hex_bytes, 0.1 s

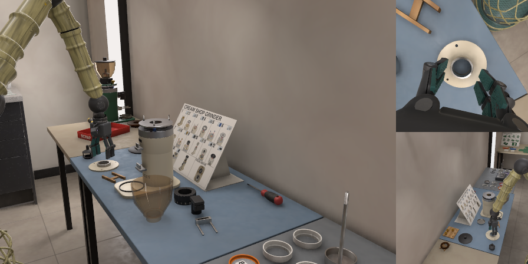R -441 529 1554, 0 100 0, -90 0 43, 69. Base. Camera 594, 0 27 96, 100 1 0

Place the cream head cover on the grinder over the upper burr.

8097FB8367FA80C80F61E800800800
